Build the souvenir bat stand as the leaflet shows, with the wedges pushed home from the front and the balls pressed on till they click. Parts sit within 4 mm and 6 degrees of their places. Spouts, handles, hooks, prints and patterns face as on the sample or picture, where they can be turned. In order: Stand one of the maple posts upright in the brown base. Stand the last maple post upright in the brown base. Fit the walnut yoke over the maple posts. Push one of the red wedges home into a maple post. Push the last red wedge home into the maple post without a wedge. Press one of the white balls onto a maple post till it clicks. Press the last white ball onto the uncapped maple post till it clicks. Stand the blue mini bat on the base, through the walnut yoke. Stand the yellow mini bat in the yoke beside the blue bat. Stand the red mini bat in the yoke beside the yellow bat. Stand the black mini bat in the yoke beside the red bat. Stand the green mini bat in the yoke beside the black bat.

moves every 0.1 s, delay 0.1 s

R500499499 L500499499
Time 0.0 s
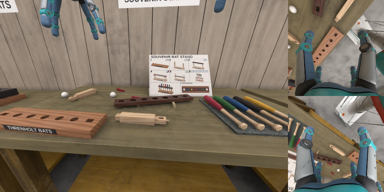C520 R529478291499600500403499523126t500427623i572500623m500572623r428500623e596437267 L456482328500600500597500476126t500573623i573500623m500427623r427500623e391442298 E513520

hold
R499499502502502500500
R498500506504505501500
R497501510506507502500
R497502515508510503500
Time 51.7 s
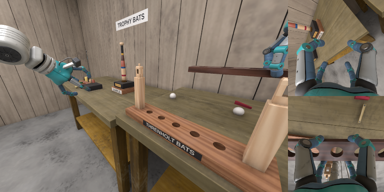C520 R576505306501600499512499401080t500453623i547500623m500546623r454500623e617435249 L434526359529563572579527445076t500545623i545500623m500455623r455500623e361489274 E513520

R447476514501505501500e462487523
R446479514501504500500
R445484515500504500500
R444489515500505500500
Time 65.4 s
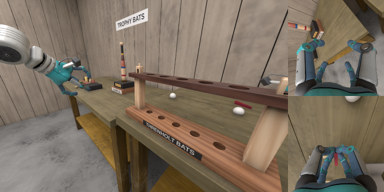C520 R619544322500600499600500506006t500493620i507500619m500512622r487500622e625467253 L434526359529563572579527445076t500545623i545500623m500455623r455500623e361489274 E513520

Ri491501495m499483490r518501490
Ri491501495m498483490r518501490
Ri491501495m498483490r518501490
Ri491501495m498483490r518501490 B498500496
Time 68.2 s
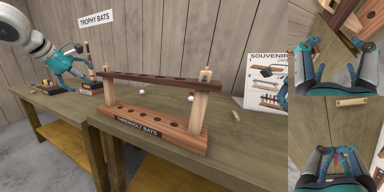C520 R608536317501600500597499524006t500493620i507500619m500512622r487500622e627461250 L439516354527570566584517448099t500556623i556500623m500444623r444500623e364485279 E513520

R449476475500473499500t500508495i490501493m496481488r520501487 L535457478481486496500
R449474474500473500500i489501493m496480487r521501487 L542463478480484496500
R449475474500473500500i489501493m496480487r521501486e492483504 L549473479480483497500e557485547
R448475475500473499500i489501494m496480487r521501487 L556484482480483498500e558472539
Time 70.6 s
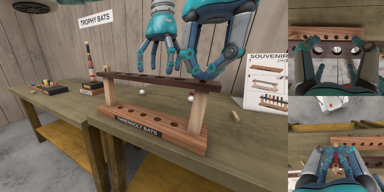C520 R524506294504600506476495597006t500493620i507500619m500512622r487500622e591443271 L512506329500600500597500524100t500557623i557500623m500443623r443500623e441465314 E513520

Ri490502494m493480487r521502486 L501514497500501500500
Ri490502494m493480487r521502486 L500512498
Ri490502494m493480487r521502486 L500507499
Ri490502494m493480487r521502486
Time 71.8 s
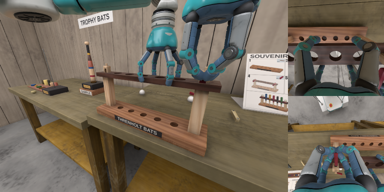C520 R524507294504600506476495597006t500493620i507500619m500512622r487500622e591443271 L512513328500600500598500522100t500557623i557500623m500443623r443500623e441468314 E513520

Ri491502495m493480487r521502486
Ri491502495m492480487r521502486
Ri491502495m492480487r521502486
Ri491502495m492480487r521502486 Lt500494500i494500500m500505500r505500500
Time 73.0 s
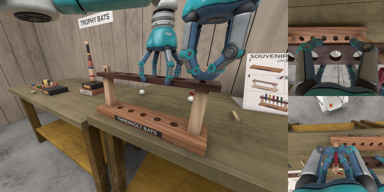C520 R524507294504600506476495597006t500493620i507500619m500512622r487500622e591443271 L512513328500600500598500522087t500550623i549500623m500450623r451500623e441468314 E513520

Ri491502496m492480488r521502486 Lt500491500i483500499m500517499r517500499
Ri492502496m492480488r521502486 Lt500479497i467500493m500533493r534500492
Ri492502495m492480487r521502486 Lt500470493i457500486m500544486r544500485
Ri491502495m492479487r522502486 Lr542500486
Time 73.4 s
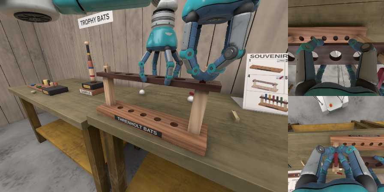C520 R524507294504600506476495597006t500493620i507500620m500512622r487500622e591443271 L512513328500600500598500522082t500548623i547500623m500452623r453500623e441468314 E513520

Ri492502495m492479487r522502486 Lm500541487
Ri492502496m492480487r521502486
Ri492502496m492480487r521502486
Ri492502496m492480487r521502486
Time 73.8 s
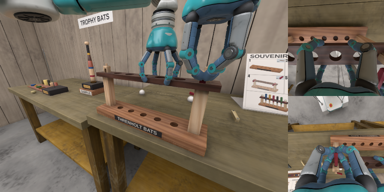C520 R524507294504600506476495597006t500493620i507500620m500512622r487500622e591443271 L512513328500600500598500522080t500547623i546500623m500453623r454500623e441468314 E513520

R500499500i492502495m492480487r522502486
R500500501i492502495m492480487r522502486 L500499498
R501503502500501499500i492502495m492480487r521502486 L500501498
R503505503i492502496m492480487r521502486 L500503499
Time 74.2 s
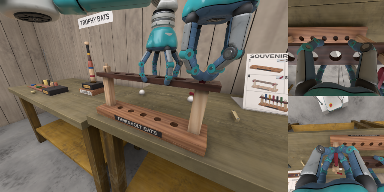C520 R524507294504600506476495597006t500493620i507500620m500512622r487500622e591443272 L512513328500600500598500522080t500547623i546500623m500453623r454500623e441468314 E513520

R503504504500501500500i492502496m492480487r521502486 L500504499
R502503504500501500500i492502496m492480487r521502486 L500505499
R501501502i492502496m492480487r521502486
R501500500i492502496m492480487r522502486
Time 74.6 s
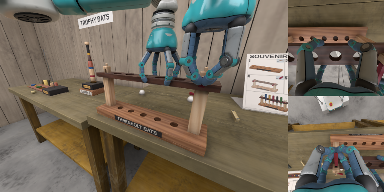C520 R525509296505600505478496597006t500493620i507500620m500512622r487500622e591444272 L512513328500600501598500522080t500546623i546500623m500453623r454500623e441468315 E513520

R501499500500501500500i492502496m492480487r522502486
R500499500i492502496m492480487r521502486
Ri492503496m491480488r521502486
Ri492503495m491480487r521502486
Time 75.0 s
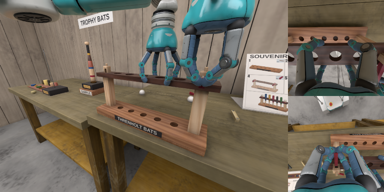C520 R526509296505600505479496598006t500493620i507500620m500512622r487500622e591445272 L512513328500600500598500522080t500546623i546500623m500453623r454500623e441468315 E513520

R501499501499499500500i492503496m491480487r522502486
R502499502i492503496m491480487r522502486
R503499504i493503496m491480487r521502486
R503499506i492503496m491480488r521502486 L499505498499501501500
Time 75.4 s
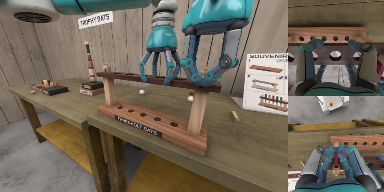C520 R526510297505600504478497597006t500493620i507500620m500512622r487500622e592445272 L512513328500600500598500522080t500546623i546500623m500453623r454500623e441468315 E513520

R504499506i492503495m491480487r521502486 L499505498499502501500
R504499506i492503496m491481488r521502486 L498505497500504500500
R504499506i492503496m491481488r521502486 L498505496500505500500
R503499506t500509494i492503496m491481488r521502486 L498505495499505501500i459499486r540499487
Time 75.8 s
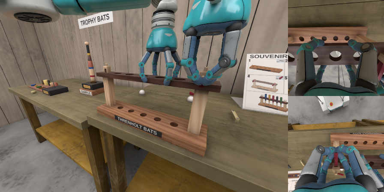C520 R527510299504600504478497597006t500493620i507500620m500512622r487500622e592446273 L512513328501600501598499521080t500547623i546500623m500453623r455500623e440469315 E513520

R503499505i492503495m491481488r521502486
Ri492503495m491481488r521502486
Ri492503495m491481488r521502486
Ri492503496m491481488r521502486
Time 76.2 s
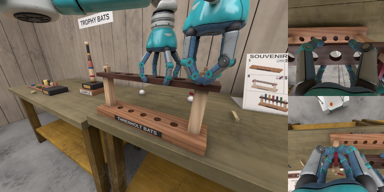C520 R527509299504600504478497597006t500493620i507500620m500512622r487500622e592446273 L512513328500600501598500521080t500547623i546500623m500453623r455500623e441468315 E513520

R503499504i492503496m491481488r521502486
R504499505501501499500i492503496m491481488r521502486
R505499507i492503496m491481488r521502486
R506499509i492503496m491481488r521502486
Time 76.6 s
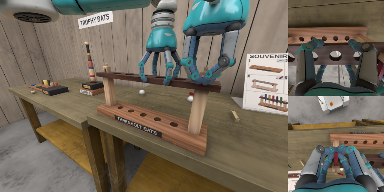C520 R527509299505600504478497597006t500493620i507500620m500512622r487500622e592446273 L512513328500600501598499521080t500547623i546500623m500453623r455500623e440468315 E513520

R508499510i492503496m491481488r521502486
R509499512t500508495i486500491m500480488r519500489
R509500512
R509500512
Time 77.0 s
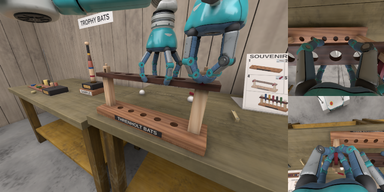C520 R529509301505600503478498597006t500493620i508500620m500512622r487500622e593446273 L512513328500600501598500522081t500548623i546500623m500454623r455500623e441468315 E513520

R509500513
R509500513502501499500
R508500512
R507499510 L498506494499506501500
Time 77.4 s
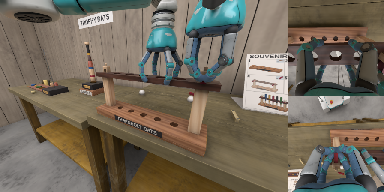C520 R531509304505600504478497597006t500493620i507500620m500512622r487500622e593447272 L512513328500600501598500522081t500548623i546500623m500454622r455500623e441468315 E513520

R506499508
L497505494499506500500
R505499507
hold
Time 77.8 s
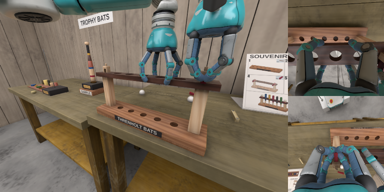C520 R531509305505600504478497597006t500493620i507500620m500512622r487500622e594447272 L513513329500600500597500522081t500548623i546500623m500454622r455500623e441468315 E513520

hold
R505499507
R506499508
R507499510
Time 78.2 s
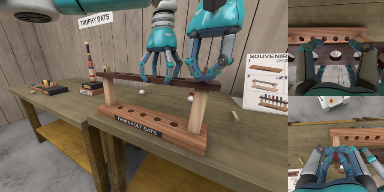C520 R531509305505600504478497597006t500493620i507500620m500512622r487500622e594447272 L513513329500600500597500522081t500548623i546500623m500454622r455500623e441468315 E513520

R508499512502502499500
R508499512
R508499511
R507498510
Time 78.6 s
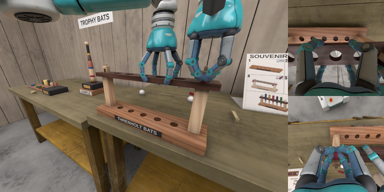C520 R532510307505600504478497598006t500493620i507500620m500512622r487500622e594447272 L513513329500600500597500523081t500548623i546500623m500454622r455500623e441468315 E513520

R506498509
hold
hold
hold
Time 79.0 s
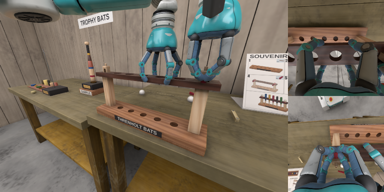C520 R533510308505600504479497598006t500493620i507500620m500512622r487500622e594448272 L513513329500600500597500523081t500548623i546500623m500454622r455500623e441468315 E513520

R502498503 L497504493501505500500
R500498499502502498500 L497502493502503499500
R497499496e497494499 L497502494
R496499495501502499500
R497498496
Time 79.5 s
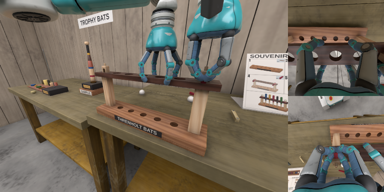C520 R532510307506600506480496598006t500493620i507500619m500512622r487500622e593446272 L512513328501600501597499523080t500547623i546500623m500454622r455500623e440468315 E513520

hold
Rr520500488
hold
hold
R500498501 L500502499499501501500
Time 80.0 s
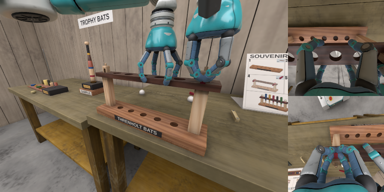C520 R532510306507600506481496598006t500493620i507500619m500512622r487500622e593446272 L512513327501600502598499522080t500547623i546500623m500454622r455500623e439468315 E513520

R500498501499501501500 L500502500498501501500
R500498501 L500502500
hold
hold
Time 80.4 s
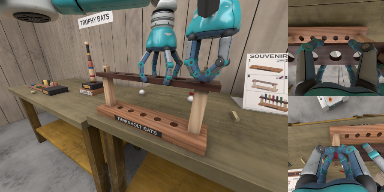C520 R532510307506600505482496598006t500493620i507500619m500512622r487500622e593446272 L512513328500600500598500522080t500547623i546500623m500454623r455500623e440468315 E513520

Rt500506496i490500494m500485491r516500491 L499500499t500479497i468500492m500532493r531500492
Rt500502499i497500498m500495497r506500497 L499499498500500500500t500493499i489500499m500511499r511500499
Rt500499500i501500500m500501500r499500500 L499498498t500501500i501500500m500499500r499500500
Rt500498500i502500500m500502500r498500500 Lt500502500i502500500m500498500r498500500
Rt500497500i503500500m500503500r497500500 Lt500503500i502500500m500497500r498500500
Rt500496500i504500500m500504500r496500500 Lt500504500i503500500m500497500r497500500
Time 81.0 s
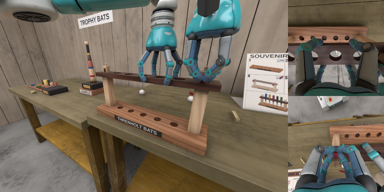C520 R531510307506600505482496598010t500491620i509500620m500514622r485500622e593446272 L512513327500600500598500522085t500550623i549500623m500451623r452500623e440468314 E513520

Rt500492501i508500501m500507500r494500500 Lt500506500i506500500m500494500r493500500
Rt500492503i509500503m500505501r493500501 Lt500505500i507500500m500494500r492500500
Rt500493503i508500503r497500501 Lm500497500r496500500
R499498498 L500498500t500500501i501500500
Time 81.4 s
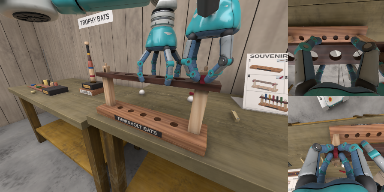C520 R532510307506600505482496598023t500483622i516500621m500520623r479500623e593446272 L512513327500600500598500522096t500555623i554500623m500446623r446500623e440468314 E513520

R498491496t500497500i503500501r501500500 L500491500t500499500r501500500
R497482494t500498500 L499480499t500498500
R497467496500503501500 L493466501t500499500
R498456502499507502500 L485456503
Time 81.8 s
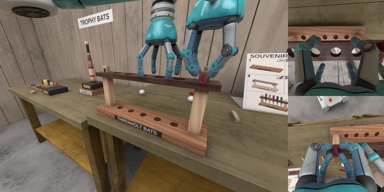C520 R531502306506600505484496599028t500479623i520500623m500520623r479500623e592442271 L511505328500600500598500522095t500554623i555500623m500446623r446500623e439464314 E513520

R502456517499512502500 L475456505e481471497
R506464529499514502500 L469461506e473465494
R506476528499511502500 L473471506e477473494
R504488519499506502500 L483481503
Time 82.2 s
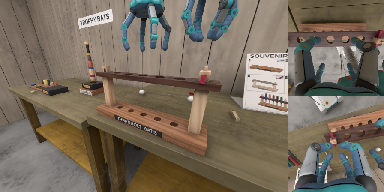C520 R532487314503600502500498600028t500479623i520500623m500520623r479500623e590438270 L501490330501600501598499522095t500554623i555500623m500446623r446500623e432453313 E513520

R502495510500503501500 L492490500
R501498502
R500498499 L500499499
hold
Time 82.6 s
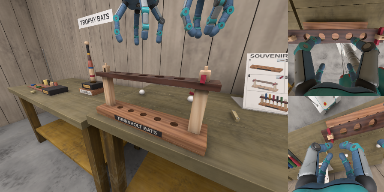C520 R533486318502600501504498600028t500479623i520500623m500520623r479500623e587438271 L497486331500600500598500522095t500554623i555500623m500446623r446500623e428450312 E513520

hold
hold
B500500498
B501500493
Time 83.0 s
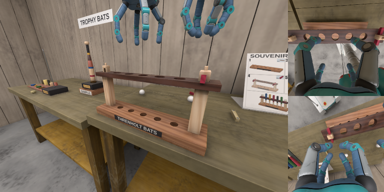C520 R533486318502600502504498600028t500479623i520500623m500520623r479500623e587438271 L497487331500600500598500522095t500554623i555500623m500446623r446500623e429450312 E513520

B501500485
B501500475
B502499468
R501499498 B503498462
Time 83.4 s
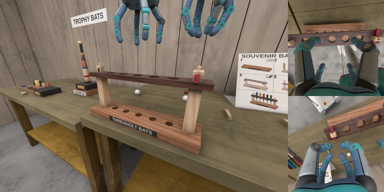C520 R533486318502600502504498600028t500479623i520500623m500520623r479500623e587438272 L497487331500600500598500522095t500554623i555500623m500446623r446500623e427450311 E513520

B503496456
B504495451
L501499499 B505493446
R501499500 L502499500 B505491444
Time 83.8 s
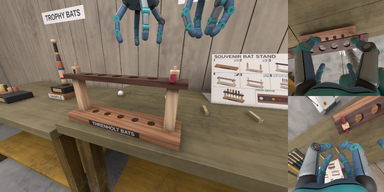C520 R533486318502600502504498600028t500479623i520500623m500520623r479500623e588438271 L498487331500600500598500522095t500554623i555500623m500446623r446500623e429450312 E513520

B505488440
B505486437
B505483434
B505480432
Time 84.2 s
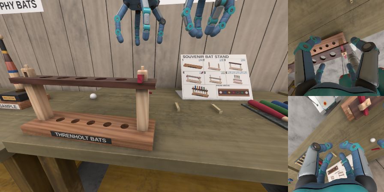C520 R534486318502600502504498600028t500479623i520500623m500520623r479500623e588438271 L498487331500600500598500522095t500554623i555500623m500446623r446500623e429450312 E513520

B506477430
B507474432
B508471432
B509468435
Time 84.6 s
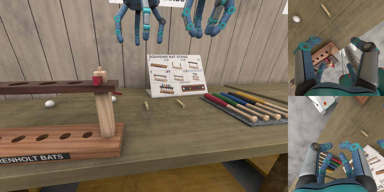C520 R534486318502600502504498600028t500479623i520500623m500520623r479500623e586438273 L498487331500600500598500522095t500554623i555500623m500446623r446500623e426450309 E513520

R501498499 L501499499 B511465440
B511462444
B511460446
R500499500 B511457450
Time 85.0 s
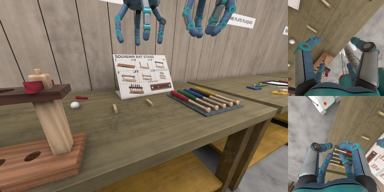C520 R534486318502600502504498600028t500479623i520500623m500520623r479500623e587438273 L498487331500600500598500522095t500554623i555500623m500446623r446500623e426450309 E513520

B510455454
B509452458
B508450463
B507448470
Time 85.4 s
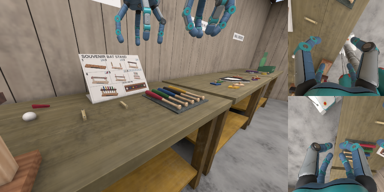C520 R534486318502600502504498600028t500479623i520500623m500520623r479500623e587438272 L498487331500600500598500522095t500554623i555500623m500446623r446500623e427450310 E513520

B507446476
B506444482
L499499500 B504442489
B503441496
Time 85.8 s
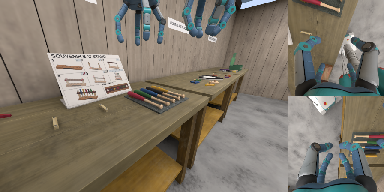C520 R534486318502600502504498600028t500479623i520500623m500520623r479500623e587438271 L498487331500600500598500522095t500554623i555500623m500446623r446500623e428450310 E513520

L499498498500500500500 B502440504
L499498498 B500439512
R498498499
hold
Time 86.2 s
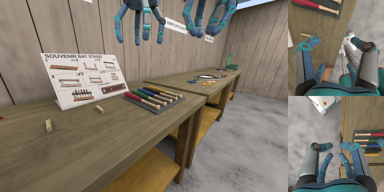C520 R534486318502600502504498600028t500479623i520500623m500520623r479500623e589438269 L498487331500600500598500522095t500554623i555500623m500446623r446500623e431450313 E513520

hold
R504500499 L504499499
hold
hold
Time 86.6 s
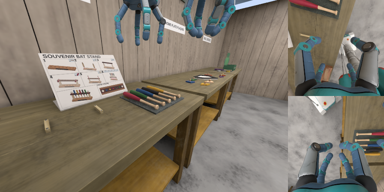C520 R534486318502600502504498600028t500479623i520500623m500520623r479500623e587438271 L498487331500600500598500522095t500554623i555500623m500446623r446500623e428450311 E513520

hold
hold
hold
hold
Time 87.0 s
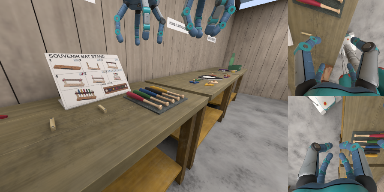C520 R533486318502600502504498600028t500479623i520500623m500520623r479500623e588438271 L498486331500600500598500522095t500554623i555500623m500446623r446500623e429450312 E513520

L491502501500496500500t500494500i493500500m500508500r507500500 B500500500
L478506504500490500500t500489500i487500500m500513500r512500500
R497498499 L460510506500483500500t500489500i487500500m500513500r512500500
R500500500 L450515512500477500500i488500500m500512500r512500500
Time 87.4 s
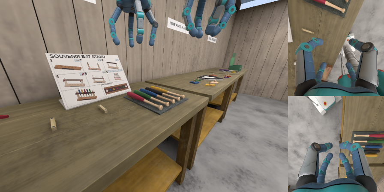C520 R533486318502600502504498600028t500479623i520500623m500520623r479500623e588438270 L489490333500600500593500536076t500545623i545500623m500456623r455500623e420451311 E513520

L445515510500475500500t500496500i488500500m500512500r512500500
L441516510500474500500t500496500i488500500m500512500r512500500
R499498500 L441518512500473501500t500489500i488500500m500512500r512500500
L442518512500473501500t500488500i489500500m500510500r511500500
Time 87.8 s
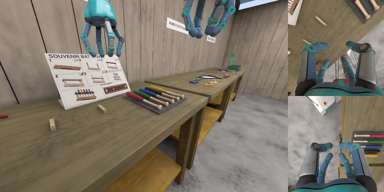C520 R534486318502600502504498600028t500479623i520500623m500520623r479500623e588438271 L467496338500600500576500565060t500541623i534500623m500467623r466500623e404454308 E513520

L441517511500474500500t500488500i495500500m500504500r505500500
L442516510500474500500t500495500i496500500m500504500r504500500
L442516511500474500500t500495500
R500499499 L442517511500474500500t500497499i495500499m500505499r505500499e472501478
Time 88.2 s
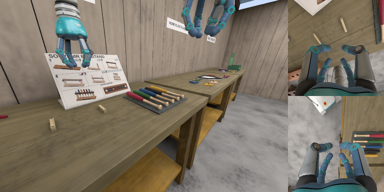C520 R533486318502600502504498600028t500479623i520500623m500520623r479500623e588438271 L441505344500600500544500590041t500528623i526500623m500474623r474500623e386458300 E513520

L442517510500474501500t500492497i488500496m500512496r513500496
L441516508500474501500t500498499i498500499m500502499r503500499
L441517507500473500500t500495499i494500498m500506498r507500498
L442517505501473500500t500502502i506500502m500494502r493500502
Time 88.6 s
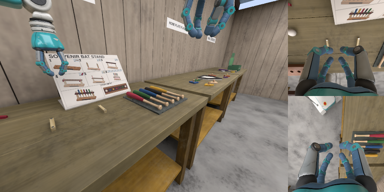C520 R533486318502600502504498600028t500479623i520500623m500520623r479500623e588438271 L416513349500600500505500600028t500523621i519500621m500481621r481500621e374459290 E513520

L442517503501473501500r494500502
L441516500500473501500
L441516497500473500500m500497501
L441517493500473500500
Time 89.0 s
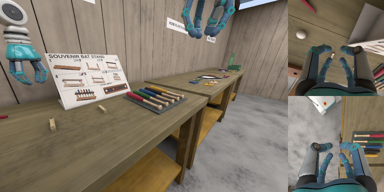C520 R533486318502600502504498600028t500479623i520500623m500520623r479500623e588438271 L387522350500600500459500591035t500524623i524500623m500476623r476500623e366461280 E513520

L442517488501473500500
L443516484501474501500
L443515481500474501500
L445516479500474500500
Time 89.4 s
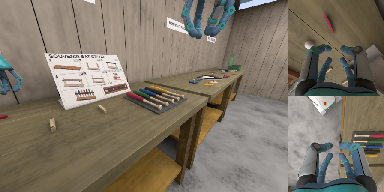C520 R533486318502600502504498600028t500479623i520500623m500520623r479500623e588438271 L364529345500600500430500571035t500524623i524500623m500476623r476500623e362461274 E513520

L450521479501476500500
L457525481500479500500
L474525489500487500500
L491522496
